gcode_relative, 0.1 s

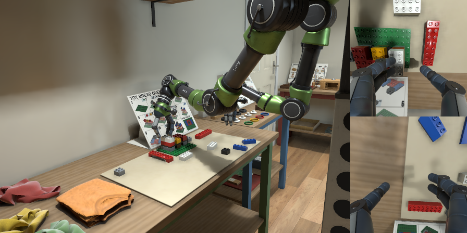R 485 -287 900, 0 1 -100, -19 98 1, 74, tips 0 -46 146, 12 45 147, -12 45 147. L 639 96 909, 0 -1 -100, 9 100 -1, 47, tips 0 31 145, 12 -33 148, -12 -33 148. Base. Camera -193 996 1317, 62 -74 -26, -77 -63 -4

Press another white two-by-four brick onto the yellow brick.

T1 G91 G1 X-0.4 Y0.0 Z0.2 A0.0 B0.0 C0.0 S74.8
T2 G91 G1 X-12.6 Y-0.8 Z-0.6 A-0.1 B0.0 C-7.9 S43.8
T2 M100 (index) 0.0 1.3 -0.2
T2 M100 (middle) 0.0 1.2 -0.7
